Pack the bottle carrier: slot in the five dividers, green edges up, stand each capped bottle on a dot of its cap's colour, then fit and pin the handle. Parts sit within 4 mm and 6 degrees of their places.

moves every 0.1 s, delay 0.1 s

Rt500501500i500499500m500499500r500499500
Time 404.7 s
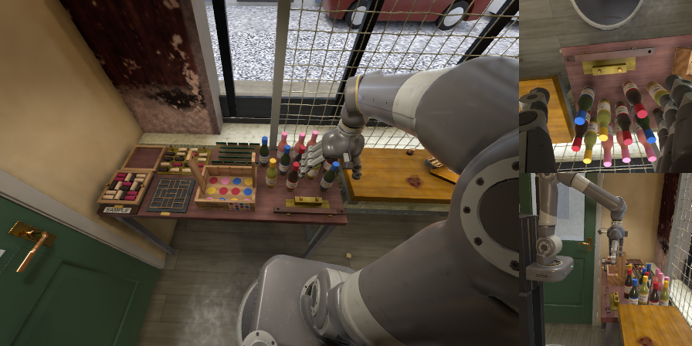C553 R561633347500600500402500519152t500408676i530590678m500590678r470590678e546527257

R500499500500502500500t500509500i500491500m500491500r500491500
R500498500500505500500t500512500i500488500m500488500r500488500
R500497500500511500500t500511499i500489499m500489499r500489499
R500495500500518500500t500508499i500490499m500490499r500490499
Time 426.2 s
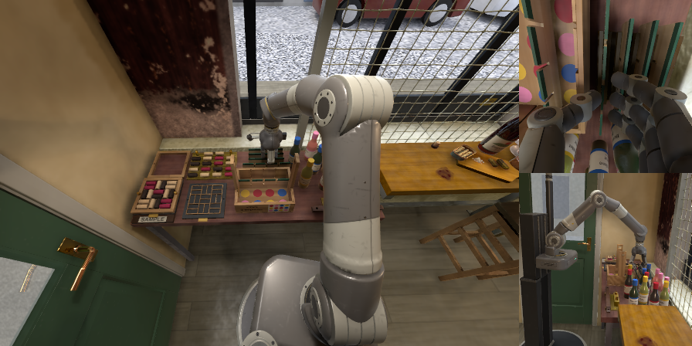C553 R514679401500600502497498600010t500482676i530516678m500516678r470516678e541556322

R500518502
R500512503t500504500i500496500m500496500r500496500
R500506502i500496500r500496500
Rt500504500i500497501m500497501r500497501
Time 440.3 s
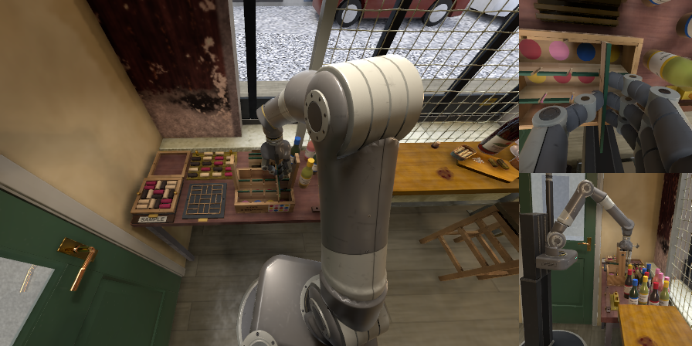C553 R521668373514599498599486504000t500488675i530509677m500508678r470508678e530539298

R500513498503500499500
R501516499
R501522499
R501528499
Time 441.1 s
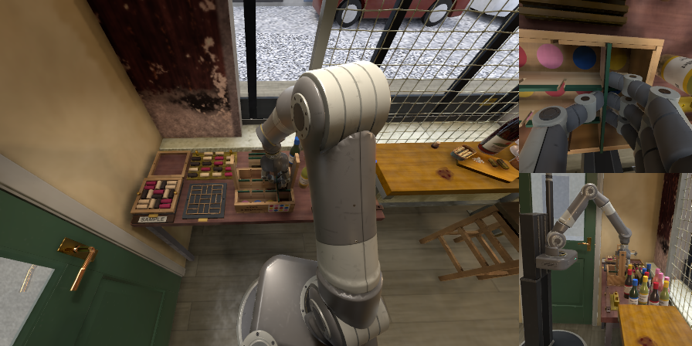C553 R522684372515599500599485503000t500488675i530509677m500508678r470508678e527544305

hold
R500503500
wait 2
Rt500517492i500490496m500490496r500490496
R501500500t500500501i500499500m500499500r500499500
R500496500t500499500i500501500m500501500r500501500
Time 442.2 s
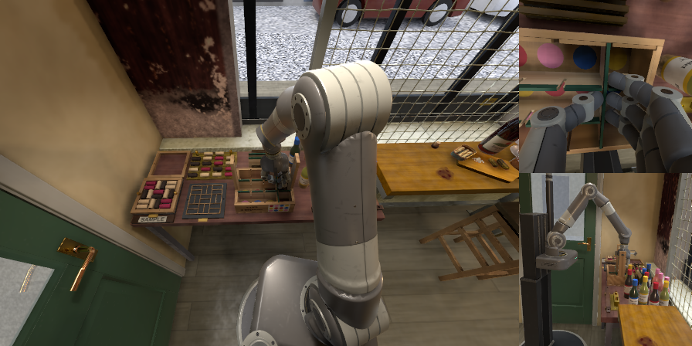C553 R521679372514599501599486507004t500485676i530512677m500512678r470511678e528542302

R484486522499474502500r500504500e508502505
R481493528499469502500i500504501e509508514
R482497531499467503500t500498500r500503500e507511518
R484500533498467503500m500501500e507514522
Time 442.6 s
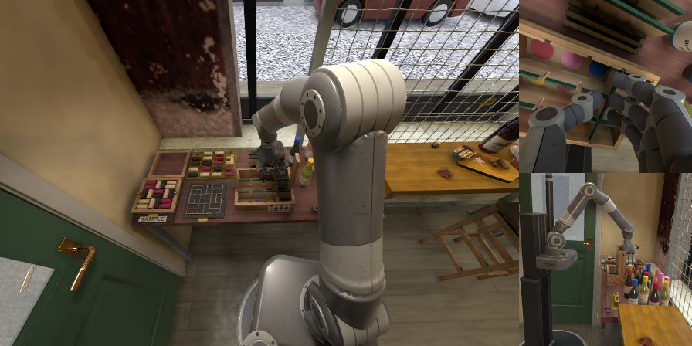C553 R514674383510599505588489545009t500483676i530515678m500515678r470515678e531544307

R486501534498467502500
R489502535499466502500
R492502535498466503500
R494502535498467502500
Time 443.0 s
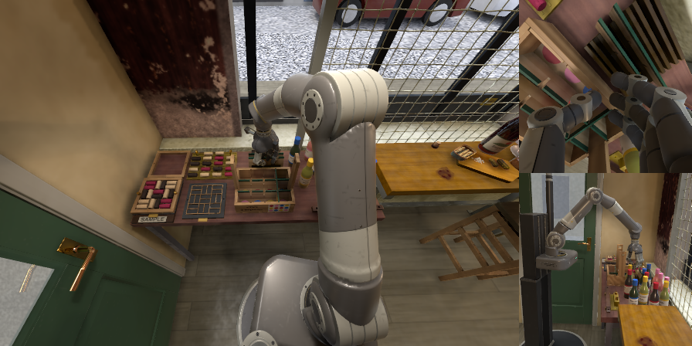C553 R508674398504600505554493584010t500482676i530516678m500516678r470516678e535553318

R496503536498467501500
R498502532498471501500
R500501526499476501500
R500501518499483501500
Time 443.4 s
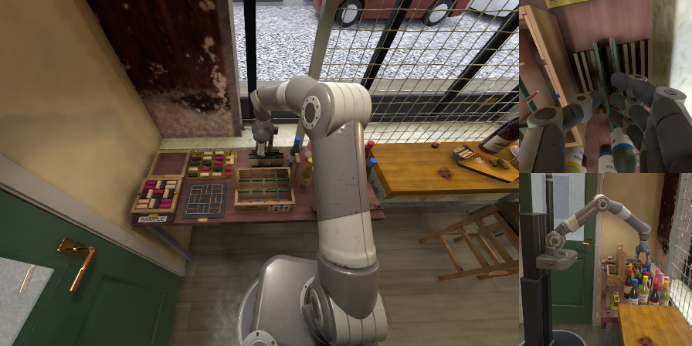C553 R506675413501600502511498599010t500482676i530516678m500516678r470516678e538564329

R501501511500490500500
R500500505500495500500
hold
hold
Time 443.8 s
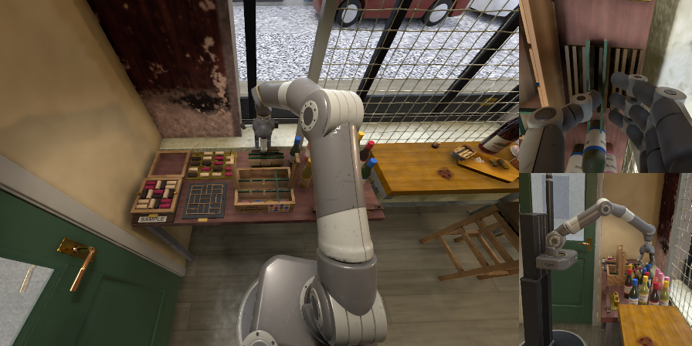C553 R507675417500600501497499600010t500482676i530516678m500516678r470516678e538567331

hold
R500505500
R500511500
R499518500
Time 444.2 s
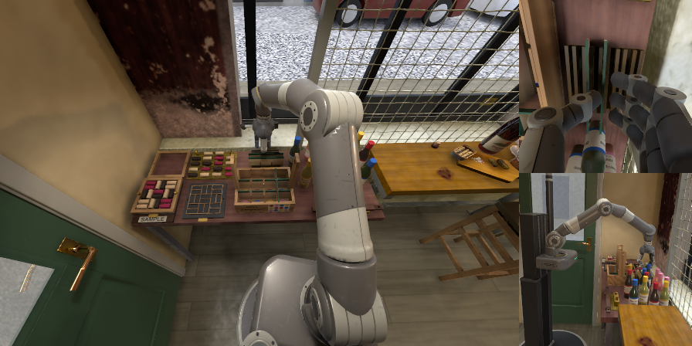C553 R507678417500600501497499600010t500482676i530516678m500516678r470516678e538568332

R499522500
R500519502
R500512503t500504500i500496500m500496500r500497500
Ri500495500r500496500
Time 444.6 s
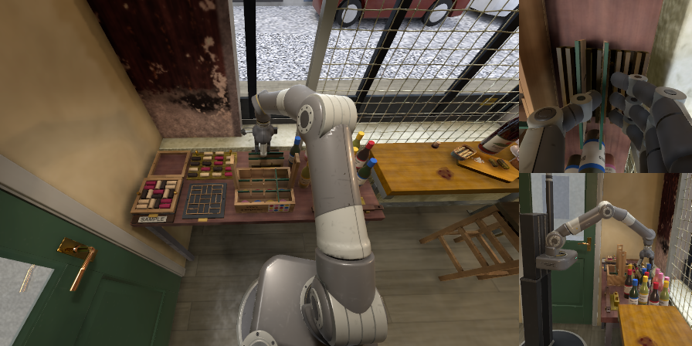C553 R506685418500600501497499600009t500483676i530515678m500515678r470516678e537572334

R500501500t500504500i500495500m500496500
Rt500502500i500495500m500495500r500496500
R501500500t500499500i500495500r500496500
Ri500499499m500495500r500496500
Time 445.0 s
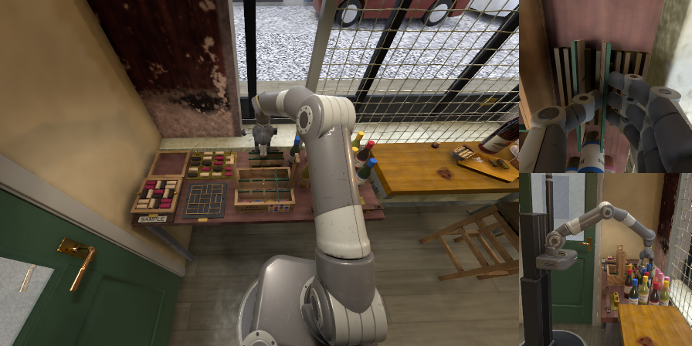C553 R506686418500600501497499600002t500485676i530510679m500510678r470511678e537572334

Ri500500499m500501500r500496500
Rt500514494i500493497m500494497r500495498
Rt500527486i500485494m500488494r500489494
R500499500t500536479i500480491m500481491r500484492
